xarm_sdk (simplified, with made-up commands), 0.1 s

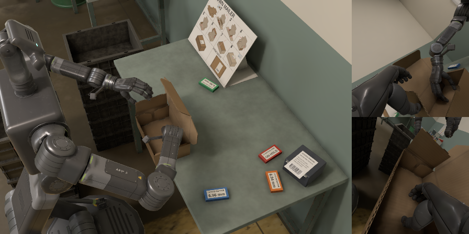R 437 -17 17, 2 0 -100, 26 97 0, 54, tips 15 14 124, 21 85 125, 4 82 125, -12 83 122, -27 86 109. L 395 138 165, 53 -52 -67, -48 47 -74, 69, tips 14 -4 124, 21 -89 126, 4 -89 126, -13 -90 122, -28 -91 108. Base. Camera 72 -1005 1415, 25 60 -76, 91 -41 -3
right.set_servo_cartesian([437.0, -17.1, 16.9, 180.0, 1.1, 164.8])
right.set_gripper_position(482)
right.move_thumb(15.1, 13.7, 123.9)
right.move_index(21.1, 84.7, 124.8)
right.move_middle(4.5, 81.7, 124.7)
right.move_ring(-12.1, 83.2, 122.0)
right.move_little(-27.4, 85.8, 109.4)
left.set_servo_cartesian([394.9, 137.8, 164.9, -132.4, -0.1, -134.3])
left.set_gripper_position(615)
left.move_thumb(14.2, -4.4, 124.2)
left.move_index(21.3, -89.0, 125.6)
left.move_middle(3.7, -88.7, 125.5)
left.move_ring(-12.8, -90.0, 121.6)
left.move_little(-27.6, -91.3, 108.5)
base.move(0.0, 0.0, 0.0)

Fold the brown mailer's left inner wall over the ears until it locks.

right.set_servo_cartesian([434.9, -20.6, 7.4, 180.6, 1.1, 164.8])
right.set_gripper_position(492)
right.move_thumb(15.4, 11.9, 124.7)
right.move_index(21.3, 83.3, 125.0)
right.move_middle(4.4, 81.4, 124.9)
right.move_ring(-12.1, 82.7, 121.9)
right.move_little(-27.3, 84.9, 109.3)
left.set_servo_cartesian([394.0, 153.8, 158.2, -133.1, -0.1, -132.3])
left.set_gripper_position(599)
left.move_thumb(14.9, -5.8, 124.3)
left.move_index(21.2, -89.1, 125.6)
left.move_middle(3.7, -88.8, 125.6)
left.move_ring(-12.8, -90.1, 121.7)
left.move_little(-27.4, -90.9, 109.0)
